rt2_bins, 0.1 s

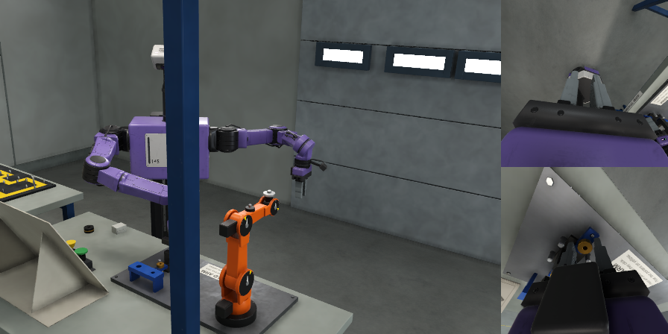R 436 58 58, 0 0 -100, -18 98 0, 36. L 246 550 214, 0 -1 -100, 82 -57 1, 26. Base. Camera 2075 148 925, -95 10 -31, 9 100 3

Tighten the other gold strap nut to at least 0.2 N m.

0 128 128 128 128 128 151 158 128 128 128 128 128 128 186 128 128 128
